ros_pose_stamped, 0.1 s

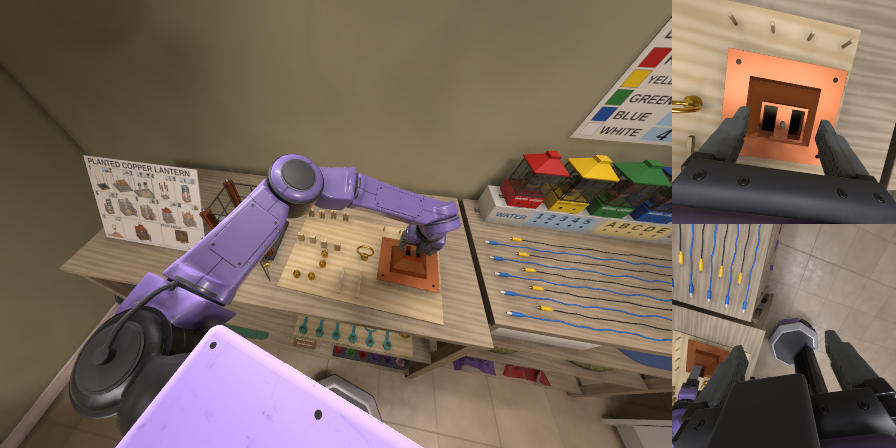R 462 -479 400, 0 0 -100, -71 -71 0, 94. L 581 -17 110, 25 6 -97, 21 -98 0, 79. Base. Head 26 50. Camera 120 34 693, 58 28 -77, 44 -90 0
right_pose: {position: {x: 0.4624, y: -0.4793, z: 0.4001}, orientation: {x: 0.924, y: -0.383, z: 0.002, w: 0.001}}
right_gripper: {position: 0.0940}
left_pose: {position: {x: 0.5808, y: -0.0169, z: 0.1098}, orientation: {x: -0.986, y: -0.107, z: -0.129, w: 0.014}}
left_gripper: {position: 0.0785}
base: {forward: 0.0000, left: 0.0000, turn_left: 0.000}
head: {pan: 0.455, tilt: 0.873}

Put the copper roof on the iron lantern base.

right_pose: {position: {x: 0.4622, y: -0.4796, z: 0.4000}, orientation: {x: 0.924, y: -0.383, z: 0.002, w: 0.001}}
left_pose: {position: {x: 0.5805, y: -0.0161, z: 0.0906}, orientation: {x: -0.986, y: -0.107, z: -0.130, w: 0.014}}
